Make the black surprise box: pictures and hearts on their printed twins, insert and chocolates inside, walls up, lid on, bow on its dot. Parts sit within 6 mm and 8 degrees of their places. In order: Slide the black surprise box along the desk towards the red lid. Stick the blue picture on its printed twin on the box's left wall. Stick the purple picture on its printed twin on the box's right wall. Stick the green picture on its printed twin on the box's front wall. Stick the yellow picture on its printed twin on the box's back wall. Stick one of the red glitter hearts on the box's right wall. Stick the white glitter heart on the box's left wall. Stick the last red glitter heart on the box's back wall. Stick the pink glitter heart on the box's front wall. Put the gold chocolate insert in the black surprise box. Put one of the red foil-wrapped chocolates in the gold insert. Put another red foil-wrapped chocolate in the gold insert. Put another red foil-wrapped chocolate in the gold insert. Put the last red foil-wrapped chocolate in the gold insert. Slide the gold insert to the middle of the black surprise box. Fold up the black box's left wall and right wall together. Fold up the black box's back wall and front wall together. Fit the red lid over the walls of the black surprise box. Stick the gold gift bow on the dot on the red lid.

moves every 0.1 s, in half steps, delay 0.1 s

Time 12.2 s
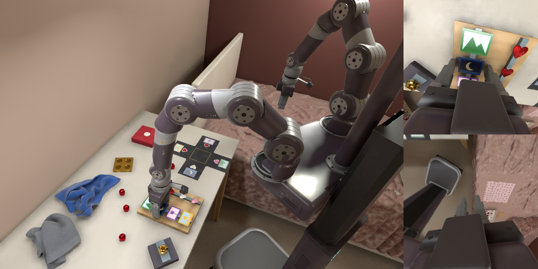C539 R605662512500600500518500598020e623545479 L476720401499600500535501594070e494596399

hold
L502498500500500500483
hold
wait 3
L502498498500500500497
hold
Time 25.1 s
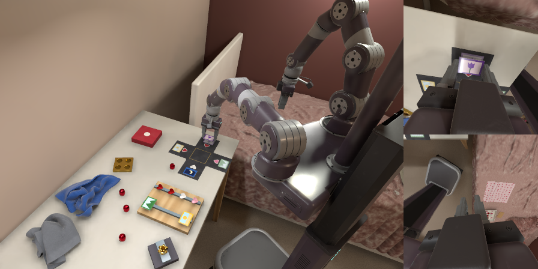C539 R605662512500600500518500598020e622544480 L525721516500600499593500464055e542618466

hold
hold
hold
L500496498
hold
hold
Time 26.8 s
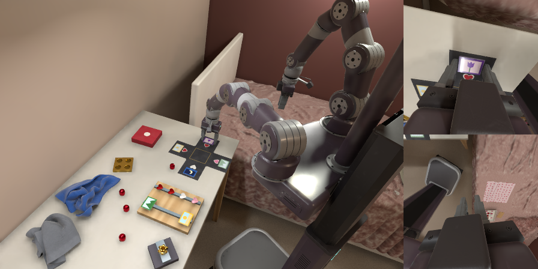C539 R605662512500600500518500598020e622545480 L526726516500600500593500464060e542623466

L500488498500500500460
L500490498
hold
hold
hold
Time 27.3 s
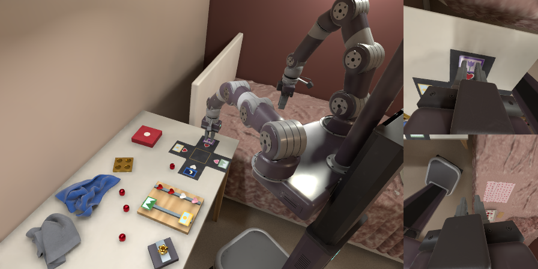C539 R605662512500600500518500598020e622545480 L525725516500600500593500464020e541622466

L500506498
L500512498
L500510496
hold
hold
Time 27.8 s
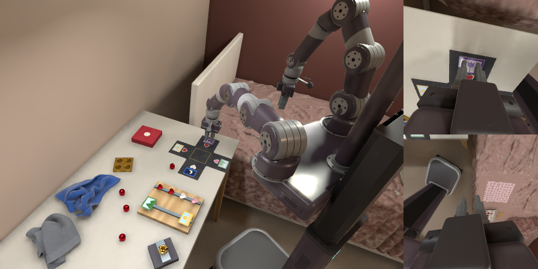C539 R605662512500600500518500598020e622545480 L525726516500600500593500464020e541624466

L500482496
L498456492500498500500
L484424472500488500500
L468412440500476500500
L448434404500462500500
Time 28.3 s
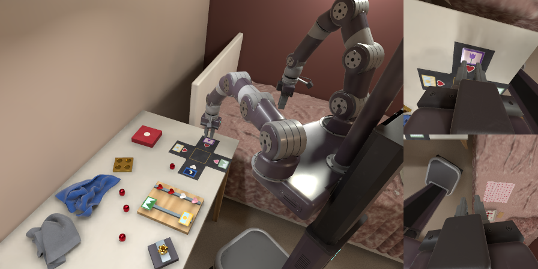C539 R605662512500600500518500598020e622545480 L522714510500600501596500472020e539606465

L434468380498452500540
L428492368498448500540
L426496366498446500535
L426496366498446500500
L428496366498446500500
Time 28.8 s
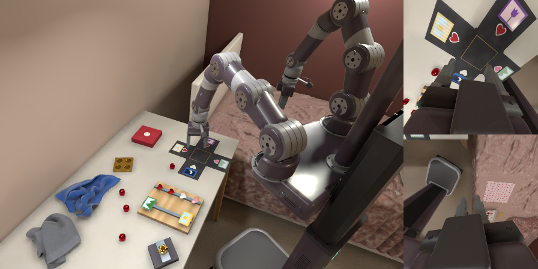C539 R605662512500600500518500598020e622545480 L504710478500600500599500517070e522590453

L428496366500446500500
L428496366500446500500
L426496368498446500500
L426496368498446500500
L428496368498446500500
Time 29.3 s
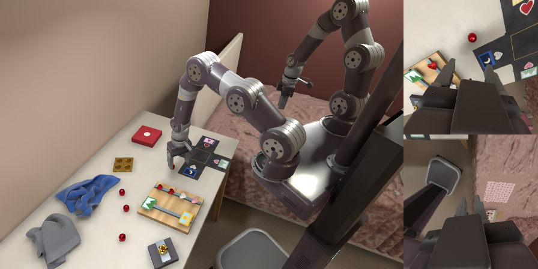C539 R605662512500600500518500598020e622545480 L485709445500600501580499560070e503586432

L428496368498446502500
L428496366498446502500
L430498370498446500500
L438506386498454500500
L450516410498462502500
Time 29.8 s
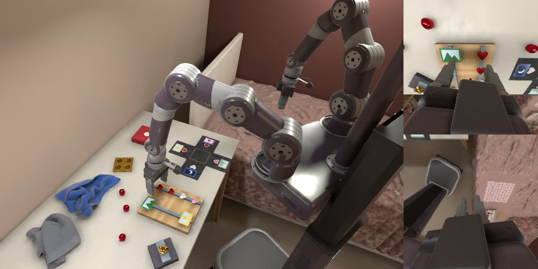C539 R605662512500600500518500598020e622545480 L467709413500600501545499589070e492587407

L472522444498478502500
L490520474498490502500
L498512492
hold
L502498500500500500500
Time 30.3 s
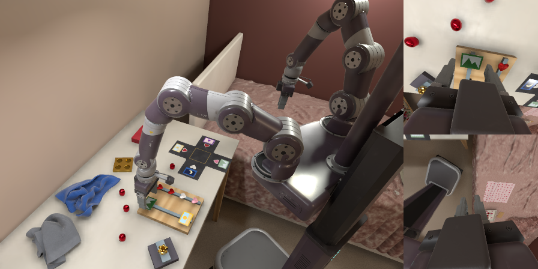C539 R605662512500600500518500598020e622545480 L463713406500600500535500594070e489592402

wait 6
L504498500
hold
hold
hold
L504508500
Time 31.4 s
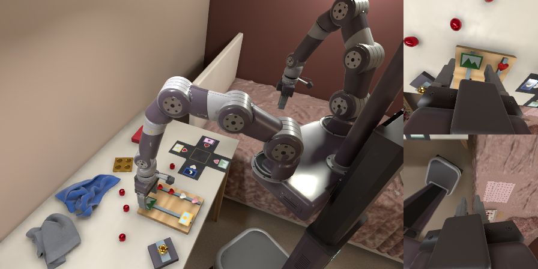C539 R605662512500600500518500598020e622545480 L463713406500600500535500594070e489592402

L504518500
L504526500
L502528502
L504522500
L502510500
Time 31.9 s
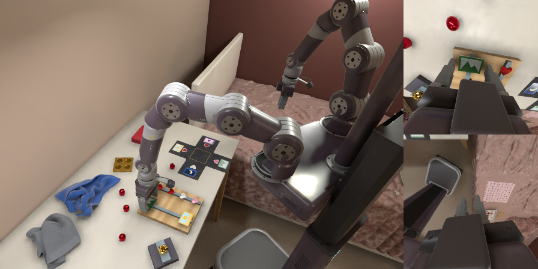C539 R605662512500600500518500598020e622545480 L464720406500600500535500594070e488597402

hold
hold
L502498500500500500483
hold
hold
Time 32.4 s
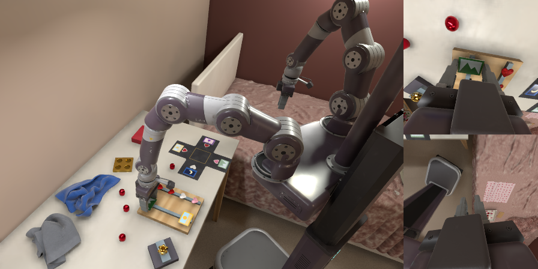C539 R605662512500600500518500598020e622545480 L464720406500600500535500594055e488598403

hold
hold
L502498500500500500497
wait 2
L504476500
L510456506500508500500
L534448528500538500500
L564454554500570500500
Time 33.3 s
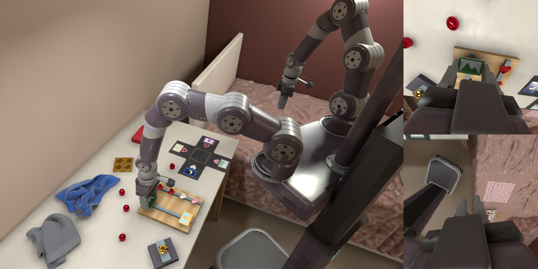C539 R605662512500600500518500598020e622545480 L465715407500600500540500592055e490591404

L584470572500592500500
L594488578500604500500
Re500500498 L596498580500608498500e530488584
Re500500498 L596500582500608498500e536492590
L596500582500608500500e548496590
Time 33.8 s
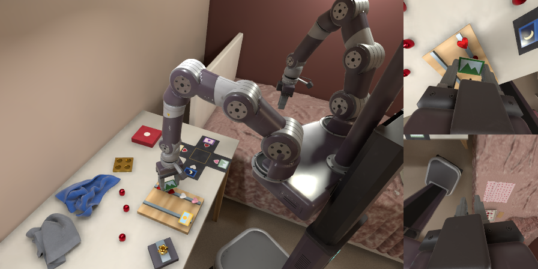C539 R605662512500600500518500598020e622545480 L487710426500600500596500530055e499584424

L598502580500608500500e558500590
L602502578500608500500e566502590
Re498498502 L600500578500608502500e572500590
L598502576500608500500
L596500578500608500500
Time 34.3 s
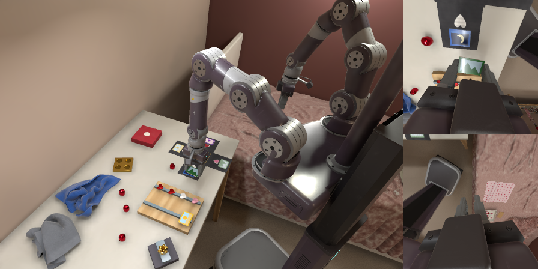C539 R605662512500600500518500598020e622545480 L511710447499600500579500438055e517584446

L594500580500606500500
L594500580500608500500
L594500582500608498500
L590506580500604500500
L568532558502578500500
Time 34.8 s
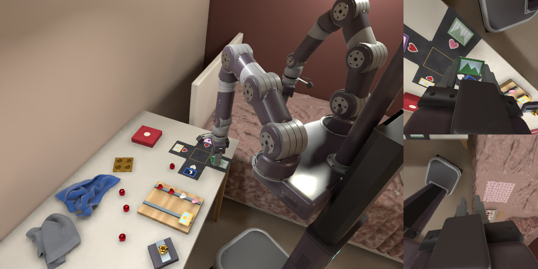C539 R605662512500600500518500598020e622545479 L535710468500600499495499400055e541585460

L546556534502550500500
L522554514502524500500
L508534502
L502516496
hold
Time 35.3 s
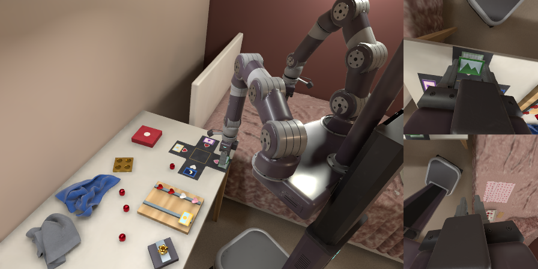C539 R605662512500600500518500598020e622545479 L543721476500600500464499407055e547595465

hold
L500498498500500500500
hold
hold
hold
hold
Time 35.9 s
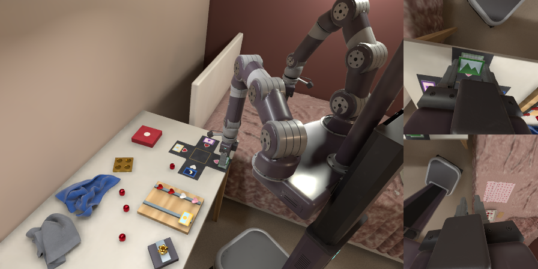C539 R605662512500600500518500598020e622545479 L543721475500600500464500407055e547595465

L500500496
L498500496
hold
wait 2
L498516496
L498534494500502500500
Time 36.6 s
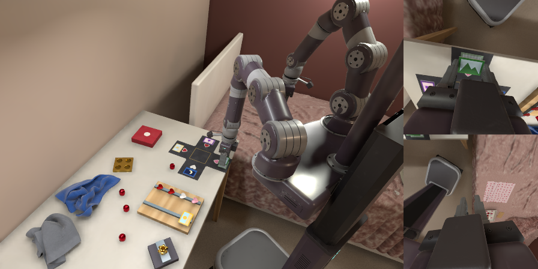C539 R605662512500600500518500598020e622545479 L543721475500600500464500407055e546596465

L498530494
L500514496502500500505
L500502498502500500500
L500500498
hold
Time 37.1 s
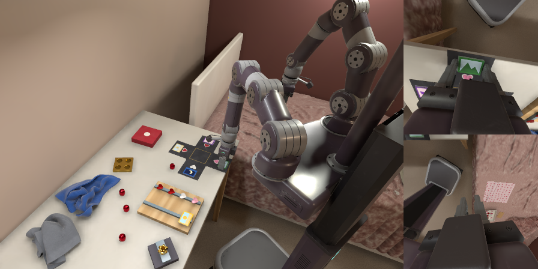C539 R605662512500600500518500598020e622545479 L543727475500600500463500407060e546601465

L500498498
L502492498
L502488498500500500460
L502490498
hold
hold
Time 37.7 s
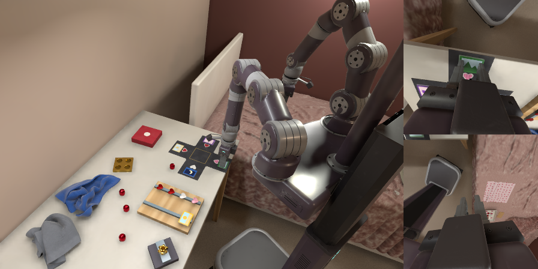C539 R605662512500600500518500598020e622545479 L543725475500600500463500407020e546599465

hold
L500506498
L500512498
L500510498
hold
hold
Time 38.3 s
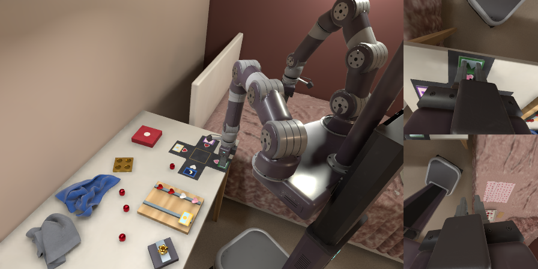C539 R605662512500600500518500598020e622545480 L543726475500600500463500407020e546600465

L500484498
L498460494500496500500
L490426478500476500500
L480410454500452500500
L466434428500426500500
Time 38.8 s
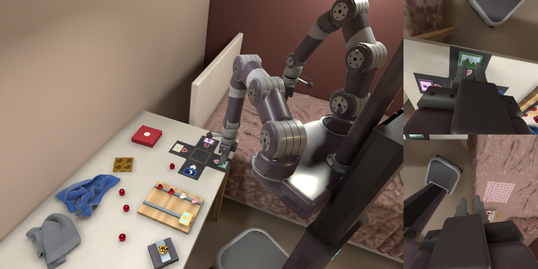C539 R605662512500600500518500598020e622545479 L542716472500600500474500404020e544587462

L456472408500404500540
L450494398498394500540
L450498398498392500540
Re500500498 L452498398498392500540e416502458
L452496400500392500540
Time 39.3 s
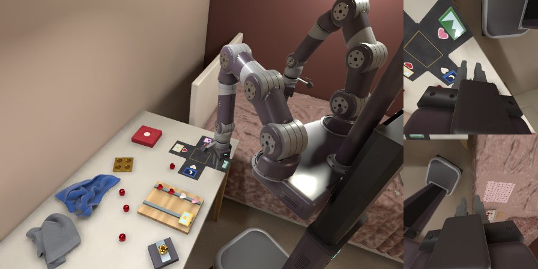C539 R605662512500600500518500598020e622545479 L530710449500600500556500417035e526583451

L452496400500392500519
L452498398498390502500
L452498400498390502500
L452498400498392500500
L452496400498392500500
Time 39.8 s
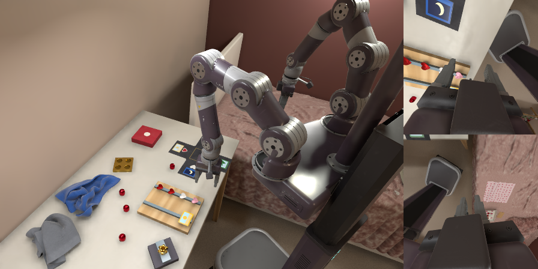C539 R605662512500600500518500598020e623545479 L516709421500600501600500508070e504584429

L452496400498392500500
L452498400498392500500
L454500402498394500500
L460508414498406502500
L468516432498426502500
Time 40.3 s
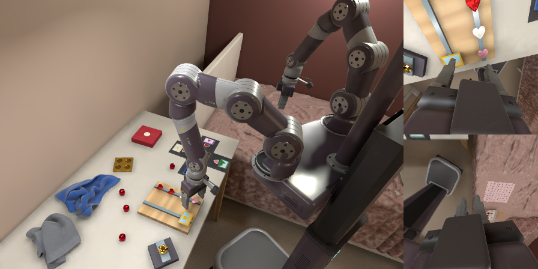C539 R605662512500600500518500598020e622545479 L505709399500600501560499580070e493584398

L482522460498456500500
L494520482498480500500
L500512496
hold
hold
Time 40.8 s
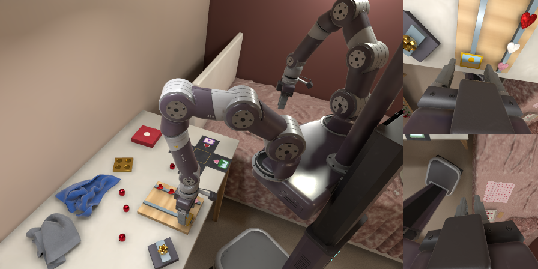C539 R605662512500600500518500598020e622545479 L501714391500600500535500594070e491588392

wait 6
L504498500
hold
hold
hold
L502508500
L502518500
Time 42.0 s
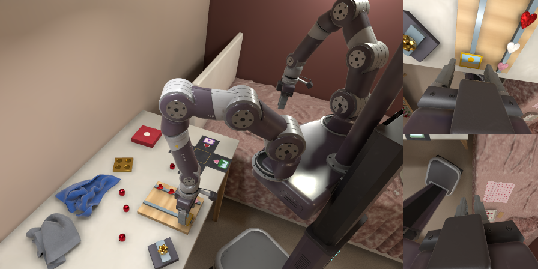C539 R605662512500600500518500598020e622545479 L502714392500600500535500594070e491589392

L502526500
L502528500
L504522500
L502512500
hold
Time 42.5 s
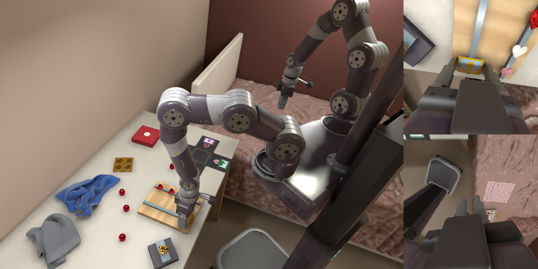C539 R605662512500600500518500598020e622545479 L502721392500600500535500594070e489595392

hold
L502498498500500500484
hold
hold
hold
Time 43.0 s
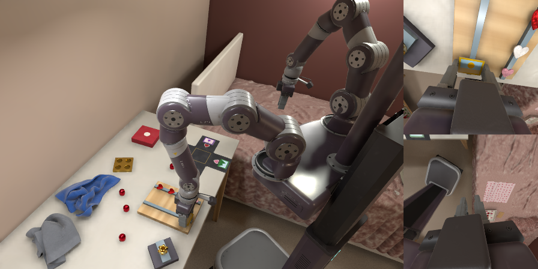C539 R605662512500600500518500598020e622545479 L502721392500600500535500594055e489595392

hold
L502498500500500500497
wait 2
L502478502
L500456512
L494448550
L488454592
L482472624500502500500
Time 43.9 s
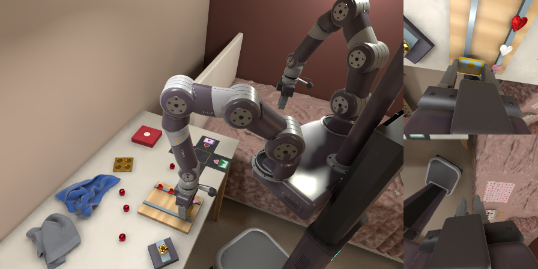C539 R605662512500600500518500598020e622545479 L500712401500600500535500594055e493585403

L480488638
L480498642
L480500642
L478500640
L478500640
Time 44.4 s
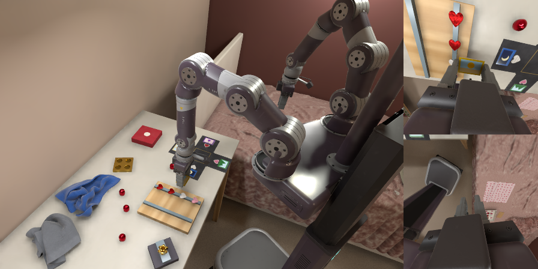C539 R605662512500600500518500598020e622545479 L495710437501600500536500593055e504585432

L478498644
L478498646
L478500646
L478500644
L478502642502502502500
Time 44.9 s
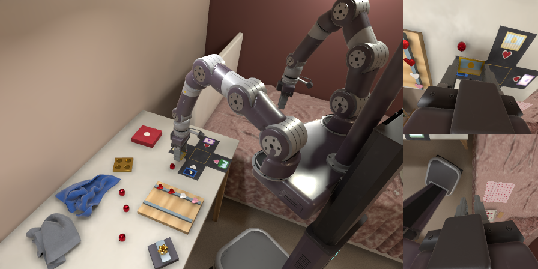C539 R605662512500600500518500598020e623545479 L489710475500600499536501593055e513594448

L480508636
L486532604
L492554566
L496552528
L498534508
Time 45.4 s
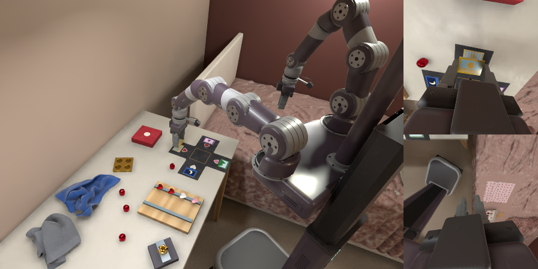C539 R605662512500600500518500598020e623545479 L485719498500600499536501593055e518619454

L498516500
L500504498
hold
hold
hold
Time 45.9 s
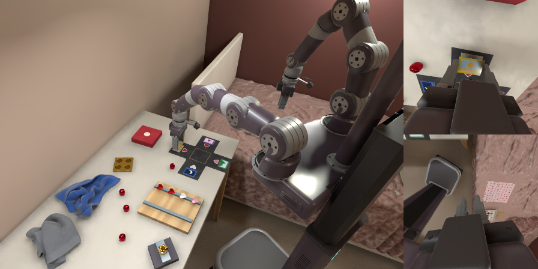C539 R605662512500600500518500598020e623545479 L485721498500600500537500593055e518621454

hold
hold
L500498496
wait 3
L502516498
L504530498
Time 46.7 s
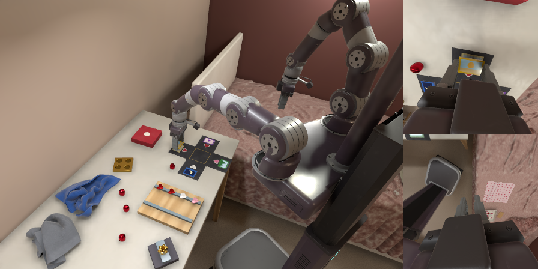C539 R605662512500600500518500598020e623545479 L485722498500600500537500593055e518622454

L504528496
L500512498500500500505
hold
hold
L502498498
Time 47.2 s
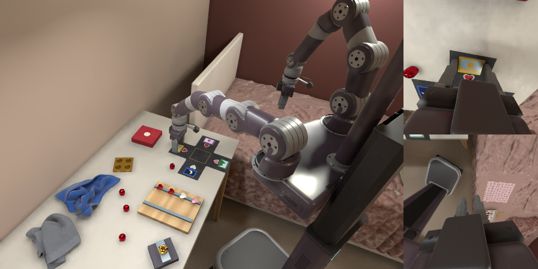C539 R605662512500600500518500598020e623545479 L485726498500600500537500593060e519628453

hold
L502492498
L500488500502500500460
L500488500
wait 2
L502500498
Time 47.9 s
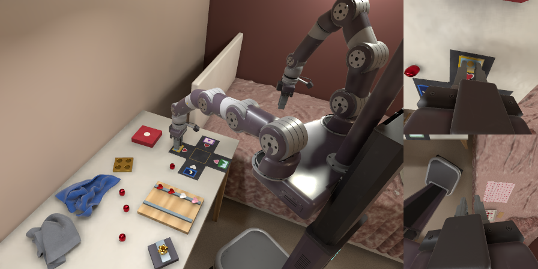C539 R605662512500600500518500598020e623545479 L485725498500600500537500593020e518625453

L502506498
L502512498
hold
L502504496
L502504496
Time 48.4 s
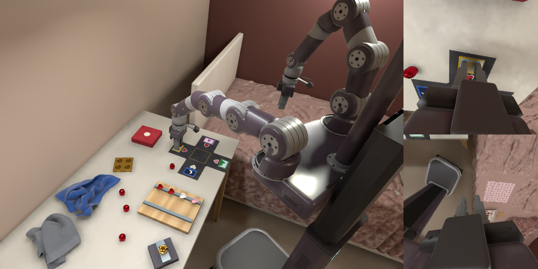C539 R605662512500600500518500598020e623545479 L485726498500600500537500593020e519628453

hold
L502500496
L502484496
L500460492
L498426472
L502412438500500500523
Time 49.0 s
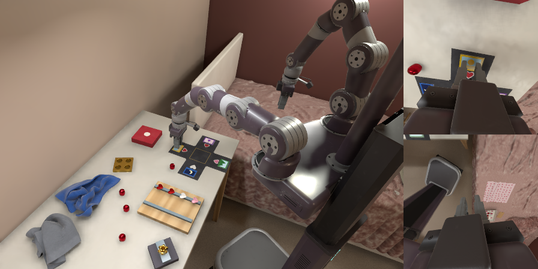C539 R605662512500600500518500598020e623545479 L485719496500600501537500593020e517616454

L502432398
L502466368498498498500
L500488356
L500494354
L500496354
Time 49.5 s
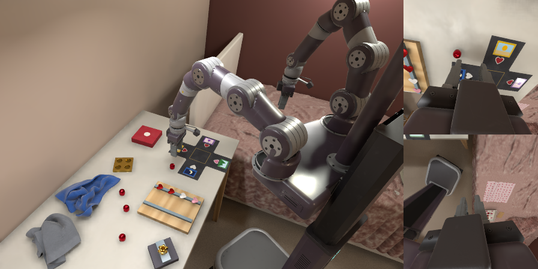C539 R605662512500600500518500598020e623545479 L485710464500600501536499593043e509591442

L500494354
L502494356
L502498358
L502508378498498500500
L500518406
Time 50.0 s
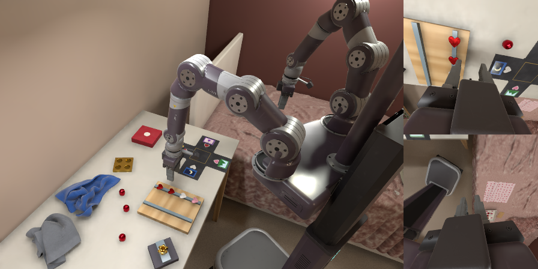C539 R605662512500600500518500598020e623545479 L485710429500600501535499594043e499585422

L500522444
L502520474
hold
L502502498
hold
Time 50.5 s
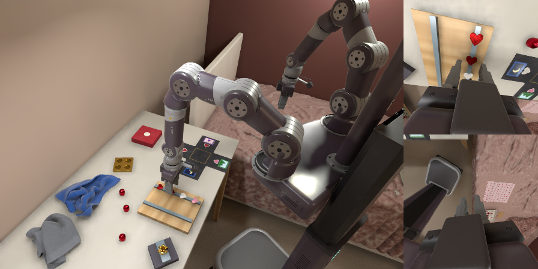C539 R605662512500600500518500598020e622545479 L485714422500600500535500594043e496588418

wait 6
L502498500
hold
hold
hold
L502506502
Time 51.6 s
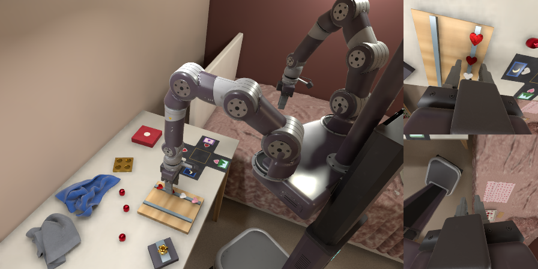C539 R605662512500600500518500598020e622545479 L485714422500600500535500594043e496588418

L502516502
L502526502
L502530500
L502522500
L502510498
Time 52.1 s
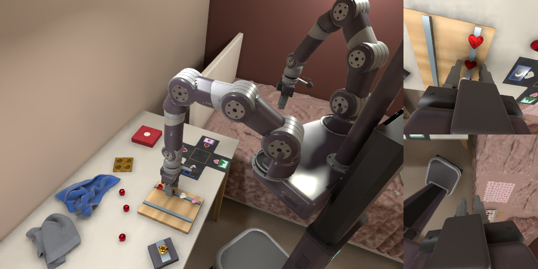C539 R605662512500600500518500598020e622545479 L485720422500600500535500594043e495594419

L502502500
hold
hold
L502498498500500500484
hold
hold
